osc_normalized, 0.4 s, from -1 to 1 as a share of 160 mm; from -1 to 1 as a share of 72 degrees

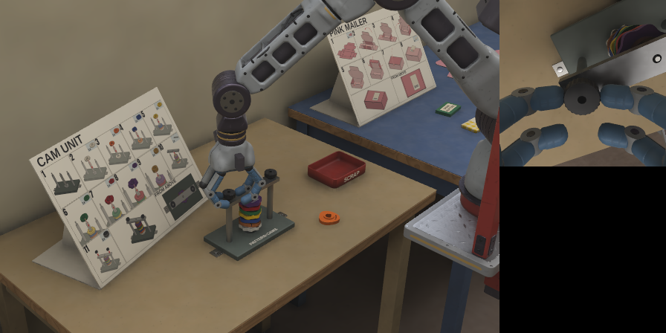R 670 449 907, 0 0 -100, -38 -93 0, 26, tips 18 -21 130, 18 21 130, -18 20 130, -18 -21 130. Base. Camera -291 1374 1746, 61 -62 -49, -71 -70 1

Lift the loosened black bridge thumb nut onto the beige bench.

[0.000, 0.005, 0.000, 0.002, -0.003, -0.037, 0.64, 0.000, -0.021, -0.005, 0.000, -0.009, -0.004, 0.000, -0.019, -0.006, 0.000, 0.021, -0.006, 0.000, 0.000, 0.000]
